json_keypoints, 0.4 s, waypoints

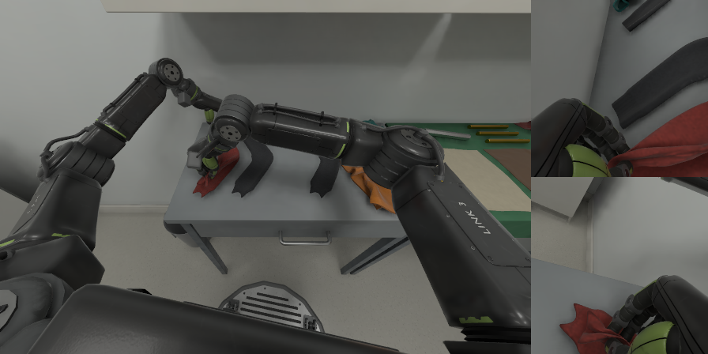R 389 224 818, 0 0 -100, 29 96 0, 1, tips 16 42 122, 21 58 125, 4 58 124, -12 55 122, -27 57 110. L 593 262 817, 0 0 -100, -59 81 0, 1, tips 16 -43 121, 21 -59 125, 4 -61 124, -12 -57 122, -28 -59 109. Base. Head 10 50. Camera 98 16 1193, 63 11 -77, 17 -98 0
{"right": {"points": [389.0, 224.0, 938.2, 386.4, 214.2, 818.2, 392.5, 234.4, 818.3], "thumb": [16.4, 42.0, 122.0], "index": [21.1, 57.7, 124.8], "middle": [4.0, 58.4, 123.9], "ring": [-12.2, 54.7, 122.0], "little": [-27.5, 56.5, 109.6]}, "left": {"points": [592.9, 262.0, 936.6, 586.7, 270.2, 816.6, 599.4, 252.9, 816.7], "thumb": [16.1, -43.5, 121.4], "index": [20.5, -59.4, 124.5], "middle": [4.3, -60.6, 123.9], "ring": [-12.0, -57.4, 121.5], "little": [-27.6, -59.4, 109.4]}, "base": [0.0, 0.0, 0.000], "head": [0.175, 0.871]}

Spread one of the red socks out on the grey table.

{"right": {"points": [387.0, 238.4, 920.0, 384.5, 229.5, 800.0, 390.3, 248.6, 800.1], "thumb": [17.0, 51.6, 117.9], "index": [20.6, 49.2, 121.8], "middle": [4.1, 56.6, 123.2], "ring": [-12.1, 54.9, 121.8], "little": [-28.0, 57.9, 109.6]}, "left": {"points": [590.9, 275.6, 918.3, 585.1, 283.2, 798.3, 596.9, 267.1, 798.3], "thumb": [16.4, -50.6, 118.3], "index": [20.3, -52.5, 122.3], "middle": [4.3, -58.9, 123.2], "ring": [-12.0, -57.3, 121.5], "little": [-27.6, -59.3, 109.4]}, "base": [0.0, -0.2, 0.000]}
